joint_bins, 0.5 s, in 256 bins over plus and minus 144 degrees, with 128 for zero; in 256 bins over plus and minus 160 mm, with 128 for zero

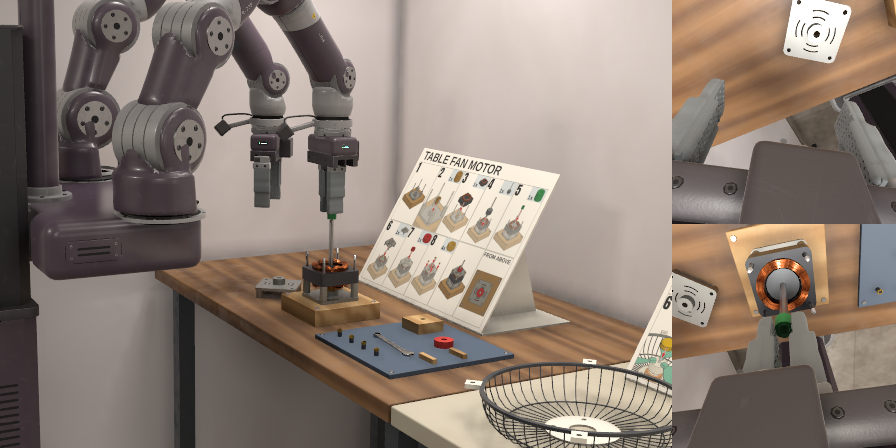R joints -27 26 16 91 -1 47 27, 442 0 188, 0 -1 -100, 0 -100 1, 14. L joints 4 16 23 105 0 37 -41, 420 211 173, 0 0 -100, -60 -80 0, 94. Torso joints 722. Base. Camera -441 -1586 493, 48 86 -18, 87 -49 2

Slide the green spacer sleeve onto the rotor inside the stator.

128 129 129 128 128 127 128 0 128 128 128 128 128 128 128 254 128 128 128 128
